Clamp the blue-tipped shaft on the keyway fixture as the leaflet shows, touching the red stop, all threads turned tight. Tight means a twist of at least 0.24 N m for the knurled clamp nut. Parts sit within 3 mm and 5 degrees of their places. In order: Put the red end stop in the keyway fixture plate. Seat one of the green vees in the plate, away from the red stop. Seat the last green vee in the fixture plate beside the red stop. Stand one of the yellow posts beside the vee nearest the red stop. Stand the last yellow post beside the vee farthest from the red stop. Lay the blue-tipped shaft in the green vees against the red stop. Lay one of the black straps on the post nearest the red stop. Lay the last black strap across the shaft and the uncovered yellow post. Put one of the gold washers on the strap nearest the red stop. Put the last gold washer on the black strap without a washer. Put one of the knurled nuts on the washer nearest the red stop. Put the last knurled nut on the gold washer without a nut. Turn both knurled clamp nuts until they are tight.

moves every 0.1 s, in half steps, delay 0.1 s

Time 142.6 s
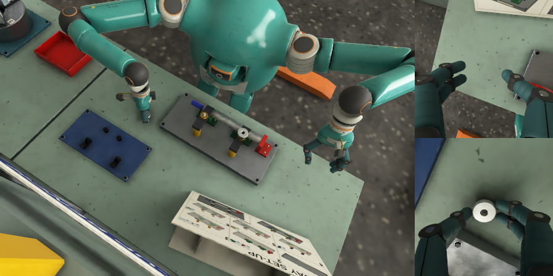C564 R466723376500600500484500599033t500475645i512525646m488525647e410666427 L608682317504593464404514525055t500537646i512464647m488465646e669636378

Rt500499500i500496500m500499500
Rt500507498i500496499m500496499
Rt500521492i500488496m500487496
Rt500532485i500479492m500477491
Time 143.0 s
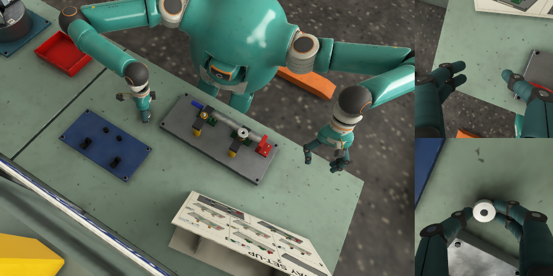C564 R466723376500600500484500599029t500477645i512523646m488523647e410666427 L608682317504593464404514525055t500537646i512464647m488465646e669636378

Rt500533483i500475490m500474489
Rt500532483i500474489m500472488
Ri500473489
R500484500500498500500t500531484
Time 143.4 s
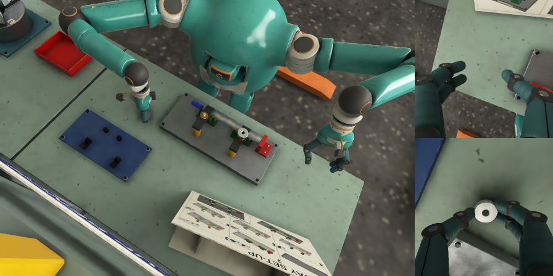C564 R466723376500600500484500599026t500480644i512523646m488523646e410666427 L608682317504593464404514525055t500537646i512464647m488465646e669636378

R502454500
R506420500493492502500
R517396498482484506500
R529394499468478510500
